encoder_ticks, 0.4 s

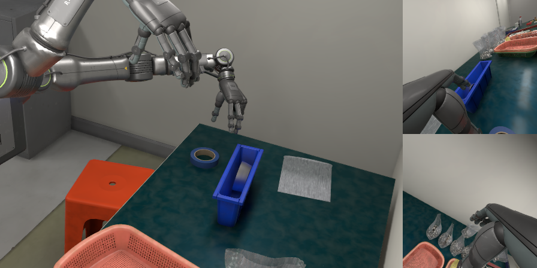R joints 122 9 34 14 -115 25, 706 21 735, 0 0 -100, 100 0 0, 114, tips 18 -13 147, 25 124 148, 5 125 149, -15 125 145, -33 123 122. L joints 22 76 40 -65 90 113, 516 776 190, 4 -30 -95, -84 51 -19, 114, tips 18 13 146, 28 -124 148, 7 -124 149, -12 -48 78, -25 -47 71. Torso joints 660. Camera 1217 -812 1170, -38 77 -51, 87 49 8
3440,2152,2436,2209,734,2332,114,18,-13,147,25,124,148,5,125,149,-15,125,145,-33,123,122,2303,2911,2505,1312,3077,3333,114,18,13,146,28,-124,148,7,-124,149,-12,-48,78,-25,-47,71,660

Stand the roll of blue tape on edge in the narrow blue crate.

3440,2152,2434,2209,736,2332,114,18,-13,147,25,124,148,5,125,149,-15,125,145,-33,123,122,2190,2922,2487,1422,2999,3461,114,18,13,146,28,-124,148,7,-125,149,-12,-48,78,-25,-47,71,660
